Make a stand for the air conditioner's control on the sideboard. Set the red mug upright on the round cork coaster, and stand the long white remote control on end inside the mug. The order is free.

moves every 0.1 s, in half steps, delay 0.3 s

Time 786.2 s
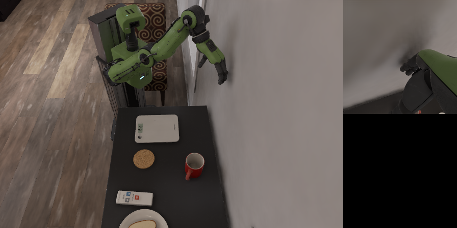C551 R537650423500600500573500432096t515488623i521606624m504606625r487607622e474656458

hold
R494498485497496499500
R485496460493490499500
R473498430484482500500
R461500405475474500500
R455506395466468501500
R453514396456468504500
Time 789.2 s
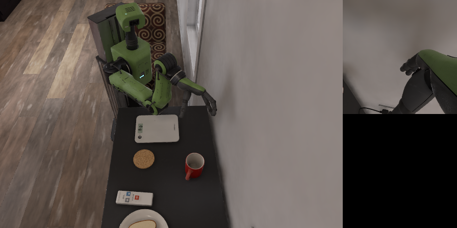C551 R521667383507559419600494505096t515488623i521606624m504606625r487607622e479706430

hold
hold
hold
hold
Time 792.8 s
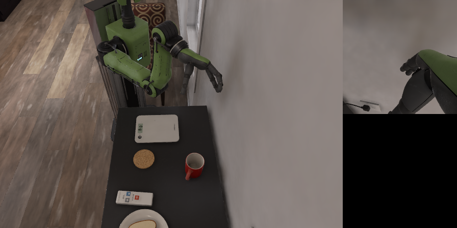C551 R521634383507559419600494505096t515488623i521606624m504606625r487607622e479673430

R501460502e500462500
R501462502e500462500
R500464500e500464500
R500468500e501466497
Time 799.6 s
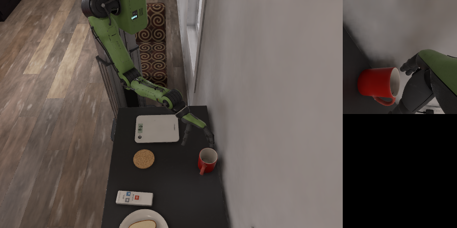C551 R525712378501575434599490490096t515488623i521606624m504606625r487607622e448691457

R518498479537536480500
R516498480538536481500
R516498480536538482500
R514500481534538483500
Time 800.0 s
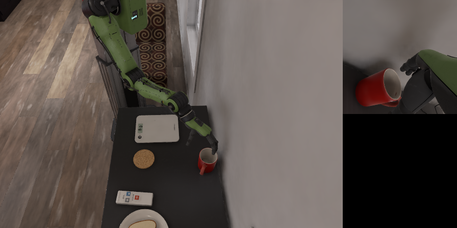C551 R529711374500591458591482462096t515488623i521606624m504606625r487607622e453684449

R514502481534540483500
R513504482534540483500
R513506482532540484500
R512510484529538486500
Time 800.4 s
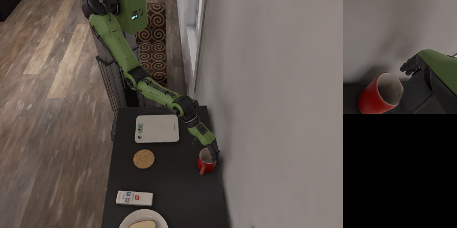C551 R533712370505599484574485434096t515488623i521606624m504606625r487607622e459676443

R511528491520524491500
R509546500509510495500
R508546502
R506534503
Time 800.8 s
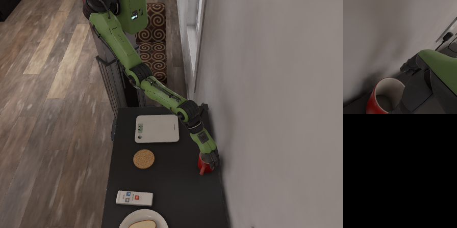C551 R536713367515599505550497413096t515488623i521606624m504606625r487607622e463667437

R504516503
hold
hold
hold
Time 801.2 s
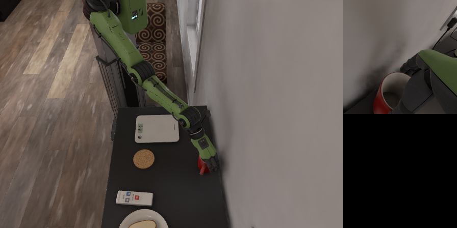C551 R538722368517598509546500411096t515488623i521606624m504606625r487607622e466663436

Rt500505501i500495501m500495500r500495500
hold
Rt500505501i500493501m500495500r500495500
R500500500t500506500i500495500m500495500r500495500
Rt500506500i500495500m500495500r500495500
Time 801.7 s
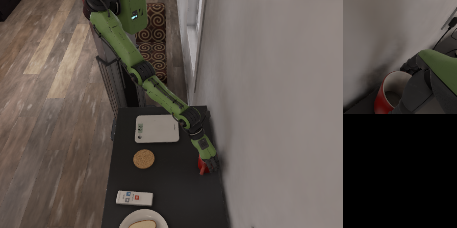C551 R538723368517598509546500411096t515489623i521604625m504605625r488605622e466664436

Rt500505500i500496500m500495500r500495500
Rt500505500i500495500m500495500r500495500
Rt500506500i500496500m500495500r500495500
Rt500505500i500496500m500495500r500495500
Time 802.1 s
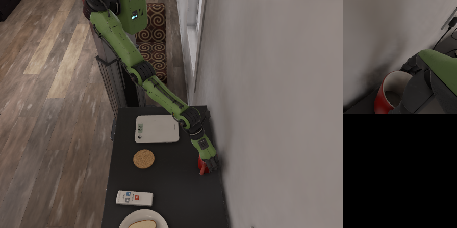C551 R538723368517598509546500411084t515498624i521596625m504598625r488598622e466664436

R500500500t499500500i500496500m500495500r500495500
Rt500509500m500498500r500495500
Rt501528498i500487500m500494499
Rt503545493i499478499m500489499
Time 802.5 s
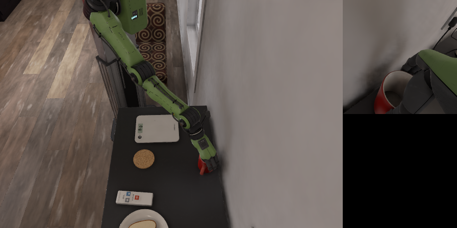C551 R538723368517598509546500411074t515502624i521591625m504592625r488591622e466664436

Rt503548490i499474498m500486499
R500486500t503548489i499471497m500483498r500493500
R496462500
R477444497500506500500
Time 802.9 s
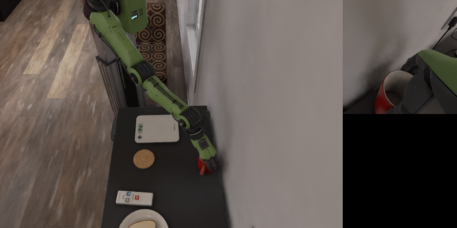C551 R538723368517598509546500411070t516505624i521590625m504592625r488588622e466664436

R446444498500512500500r501493499
R421454503500516500500
R403466506500520500500
R392480508500524500500
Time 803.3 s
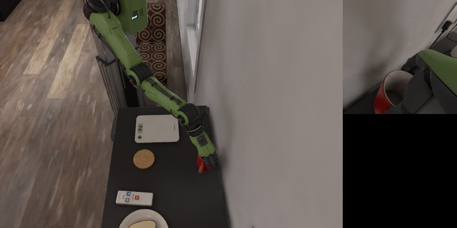C551 R535715367517598508543500410070t516506625i521590625m503592625r487587622e463667437

R387490510500528500500
R388492512501530502500
R388496512501530502500
R387498515500532500500t501547489m501483498r501493500
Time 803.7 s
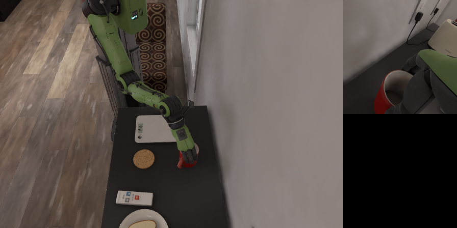C551 R513709368519598505528499404070t516506625i521590625m503592625r487586621e448680440

R386502518500534500500
R388506517501536502500
R391512517501536502500
R401516516501534502500
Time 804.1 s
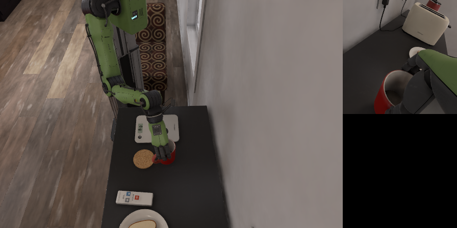C551 R489709371520598500505499400070t516506625i521590625m503592625r487586622e429688442

R430526514501522502500
R461528508500510500500
R485518502
R497504499
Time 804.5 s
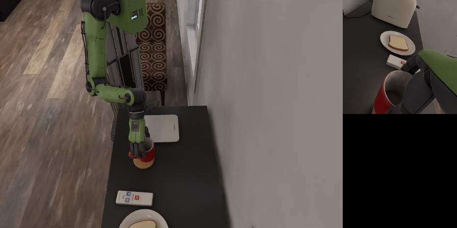C551 R468712375519598496480500402070t516506625i521590625m504592625r487587622e409690444

R500498500501500502500
hold
hold
R505514502500494500500
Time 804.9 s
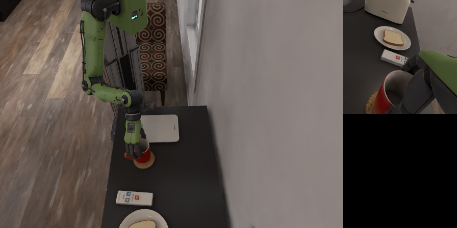C551 R465715375519598495478500402070t516506625i521590625m504592625r487587622e404690446

R508528502498488501500
R505530502498490501500
R503520501500494500500
R501510502
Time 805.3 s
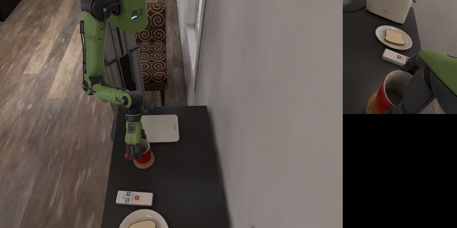C551 R465718376518598496481500402070t516506625i521590625m504592625r487587622e404691446

hold
Rt500547489m501483498
R498500501500500500500
R498502501t500536494i499478499m501487499r501494500
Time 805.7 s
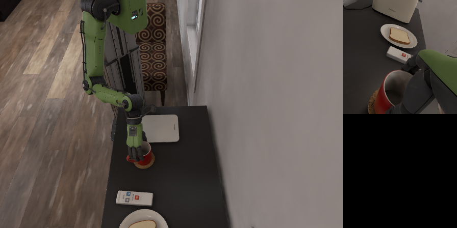C551 R466721376518598496485499401070t516506625i521590625m504592625r487587622e404691448

Rt500513500i500492500m500495500r500498500
R500500500t500499500i500501500m500501500r500501500
R500498500t500498500i500502500m500502500r500502500
Rt500498500i500503500m500503500r500503500
R498496501t500497500i500504500m500504500r500504500
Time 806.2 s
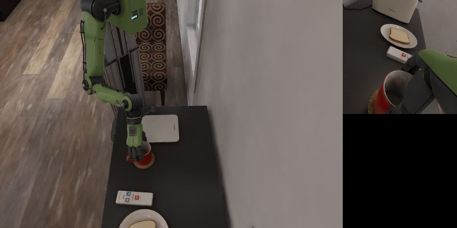C551 R466721376518598496485499401072t515505625i521590625m504592625r487587622e404692448

R498492501500502500500t500488499i499508500m500511500r500512500
R496478500500506500500t500484498i500512499m500511500r500513500
R494462497500508500500t500489499
R489444481500510504500i500504499r500507500
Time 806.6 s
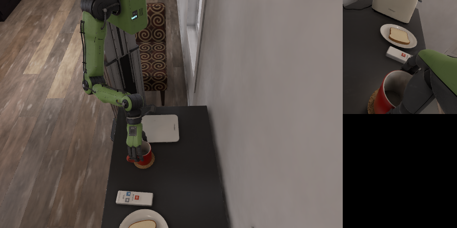C551 R465721376518598496484499401081t515500624i522595625m504597625r487592622e404691448

R484434459501512511500
R481454426504506519500
R478482400505498522500t500501500
R474502388505492522500
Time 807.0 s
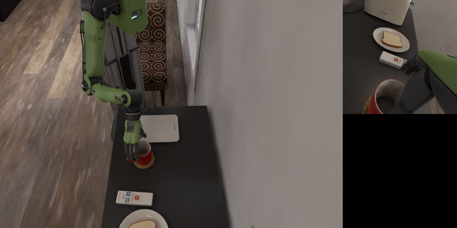C551 R463711373516599495478498403096t515487622i521606624m504606625r487606622e405690444

R473516389504488520500
R468530394504484516500
R467540399502484512500
R469552412500484509500
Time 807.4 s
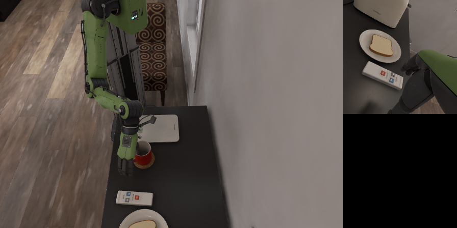C551 R458709352500600499480499402096t515487622i521606624m504606625r487607622e413681432

R475560431497486504500
R482556460497490499500
R489542485
R495524498
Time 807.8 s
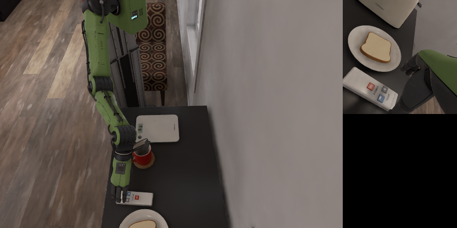C551 R452718332492600502491501400096t515488623i521606624m504606625r487607622e422671422

hold
hold
hold
R501522502498502497500t500508502i500496501m500496500r500496500
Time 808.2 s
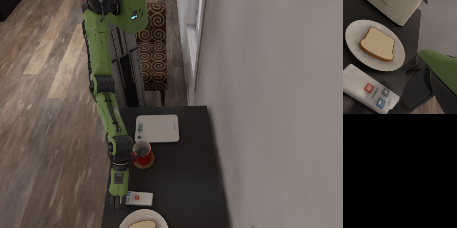C551 R450726328492600501494500400096t515488622i521606624m504606625r487607622e426667420

R499544503499502494500t500509502i500488501m500488500r500488500
R499554503501502493500i500492501m500488500
R500550500501500493500i500495500m500495500r500496500
R501538502499500494500i500497500m500497500r500497500
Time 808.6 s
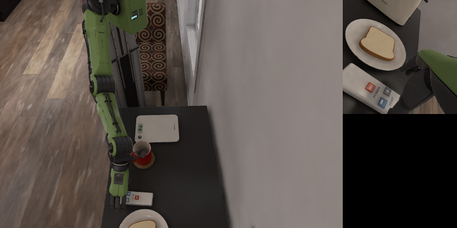C551 R450729328494600500493500400096t515492624i521603625m504604625r487604622e425668420

R501524502
R498512501499500498500t500499500
Rt500515502i500490501m500494500
Rt500502499i500501500m501500500
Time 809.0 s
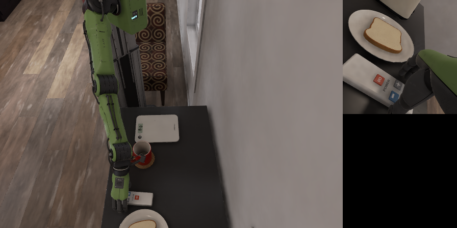C551 R451738328498600500493500400081t516498626i521594625m504594625r487595622e429666419

Rt500497498i500503499m500502500
Rt499494498i500501499m500499500r500496500
Rt500501499i500496500m500495500
Rt500504500i500494500m500495500r500496500
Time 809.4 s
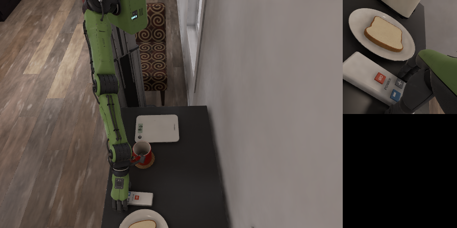C551 R450739329499600500493500400072t516504626i521590626m504591625r487594622e430665419

Rt500504500i500494500m500495500r500496500
Rt500505500i500495500m500495500r500496500
Ri500495500m500495500r500496500
Rt500504500i500495500m500495500r500495500
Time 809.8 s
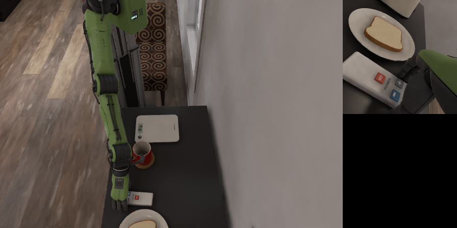C551 R450739329499600500493500400070t515502624i521587625m504588625r487589622e430665419

Rt500504500i500495500m500495500r500495500
Rt500505500i500495500m500495500r500495500
Rt500505500i500495500m500495500r500495500
Rt500505500i500495500m500495500r500495500
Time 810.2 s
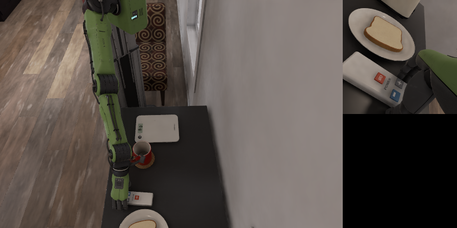C551 R450739329499600500493500400058t515507624i521580625m504581625r487583622e430665419

Rt499500500i501500500m500495500r500495500
Rt500509499i500496499m500498499r500493500
Rt502527495i499486497m500494498
Rt503543488i499478494m500489496r501494498
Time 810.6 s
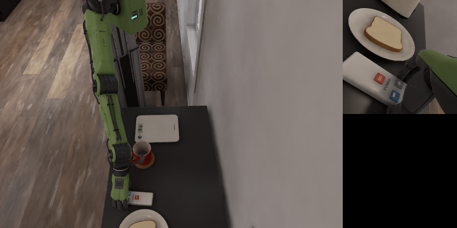C551 R450739329499600500493500400049t515511625i521576625m504576626r487577622e430665419

Rt503545485i499475493m500487496r501492498
R502496499t503546485i500473493m500485496
R502478499499500503500r500493498
R503458501498498505500i499473492
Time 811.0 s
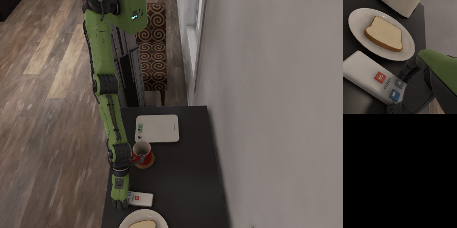C551 R450739329499600500493500400046t516514624i521575625m504575625r487574622e430665419

R506444506491490509500t502546484
R513438511484482509500
R518436515480476509500
R521434521472468507500
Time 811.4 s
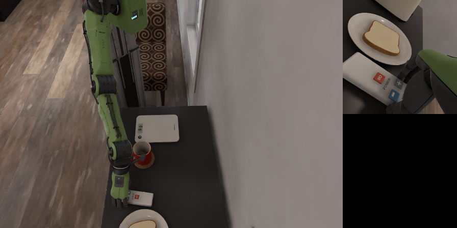C551 R451733328496600499494498400045t516513625i520574625m503574625r487573621e427668420

R525436528464460506500
R527442533462456505500
R526444534460456506500
R525448536461456508500
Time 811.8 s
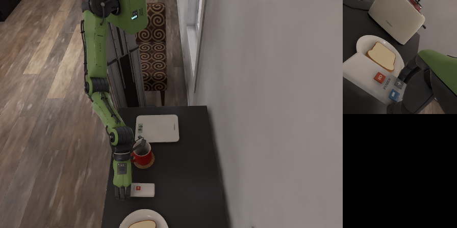C551 R454719332491597478515480403045t516514624i520574625m503574625r487573621e415676427

R521450538461456508500
R520452539462454510500t501546484r501495499
R518456540462456510500
R516458541463456512500
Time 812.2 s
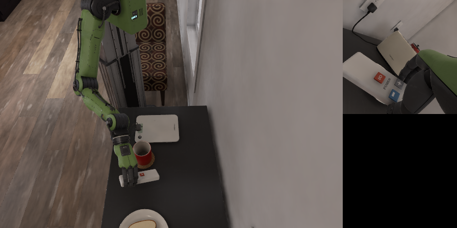C551 R459707338498586449546456423045t516514624i520574625m503574625r487573621e400681434

R513460543464456513500
R513462543464456513500
R510464543463458516500
R507470542461460517500t500546484
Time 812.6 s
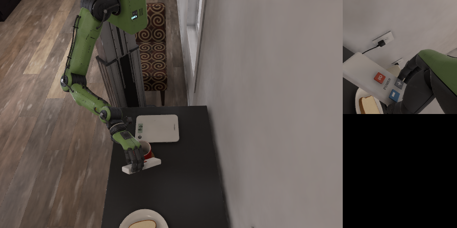C551 R463696345512569429571444458045t516514624i520574625m503574625r487573621e386679438

R505474543461460517500
R504478544461460517500
R499482544460462518500
R497486543458462519500
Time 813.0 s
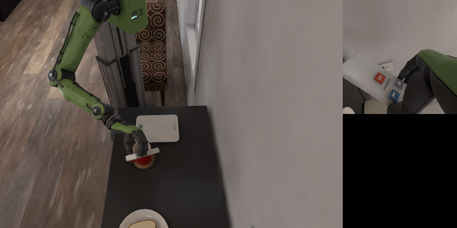C551 R466688354529549418585448499045t515514624i520574625m503574625r487574621e375672438

R495492544457464517500
R495496544456466515500
R491496546455468514500
R489500545456470511500
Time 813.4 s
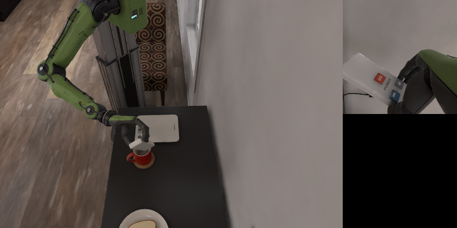C551 R467684364548529417586465537045t514514624i520574625m503574625r487574621e367664438

R487506542458474507500
R490514531469486506500
R495516519481496504500
R498510508
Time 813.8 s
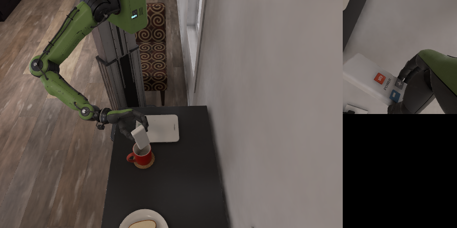C551 R465683374565507424576490564045t514514624i520574625m503574625r487574621e362658438

R499502503
hold
hold
R501522502500512504500
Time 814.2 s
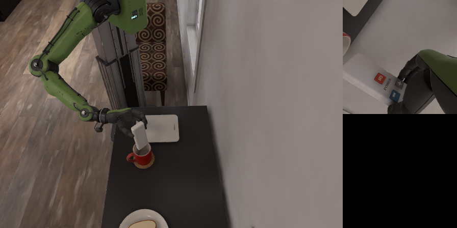C551 R464686377568499426574500568045t514514624i520574625m503574625r487574621e361659439

R502544503499526507500
R506558506500532504500
R507566505500534500500
R506570503500530500500
R505568502500526500500
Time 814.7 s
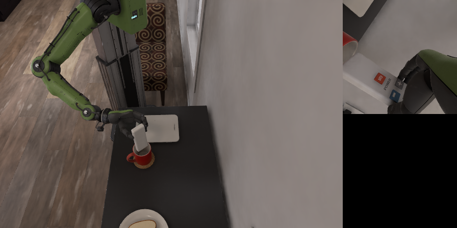C551 R464690377561501420580502561045t514514624i520574625m503574625r487574621e362663443

R504558503500520500500
R504546503500514500500
R501534502501508502500
R501522502501504502500
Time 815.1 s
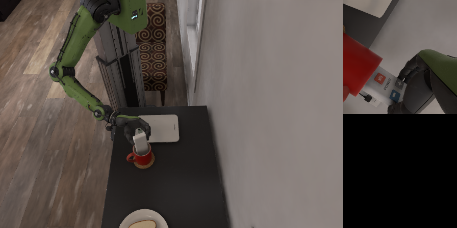C551 R465705377541501409591502541045t514514624i520574625m503574625r487574621e369680456

R500510500
R500504500
hold
hold
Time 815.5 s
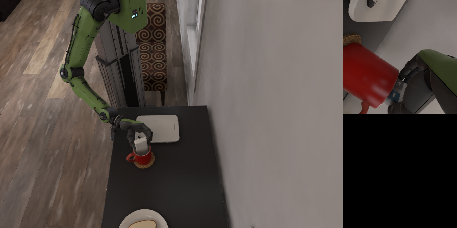C551 R465713378534501406594503534045t514514624i520574625m503574625r487574621e376686462

Rt500525495i501486497m501493498r500497500
Rt501500500i500499500m500499500r500499500
R499502503500498500500t500499500i500501500m500501500r500501500
Rt500498500i499503500m500503500r500503500
R499500503t500498500i500504500m500504500r500504500
R498498505500496500500t501495500i500508500m500507500r500508500
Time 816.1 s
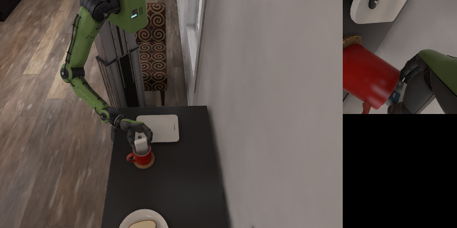C551 R465713378534501406594502534047t514512624i520574625m503575625r487574622e376686462

R492492518500492500500t501490500i501515500m500514500r500515500
R485484536500486500500t500484500i501520500m501520500r501519500
R475466553500472500500t500482498i501520498m501522499r501519500
R470454565500458500500i501513498
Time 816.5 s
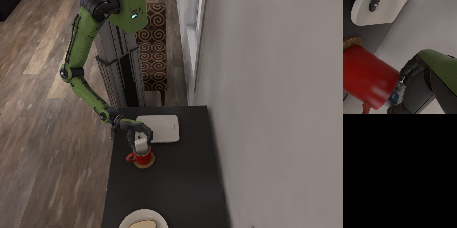C551 R464713378535501406594502535056t514508624i520580625m503580626r487579622e375686462

R472450557500450500500m500507500r500508499
R479454541500452500500m500502500
R488464527500462500500r500503500
R493476516499474498500
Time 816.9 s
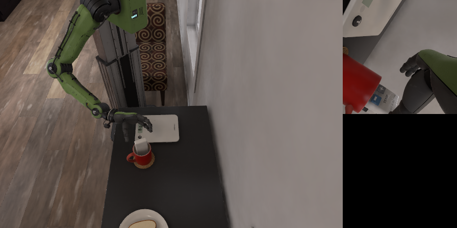C551 R460707389553501415585503553096t515489623i521604624m504604625r488602622e362674459

R496486509
hold
R498498501500500500500
hold
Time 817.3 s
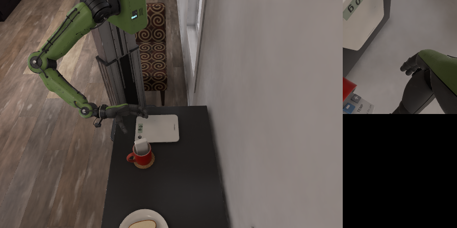C551 R458700397575501433567502575096t515487623i521606624m504606625r488607622e355660448

R502500499
hold
hold
hold
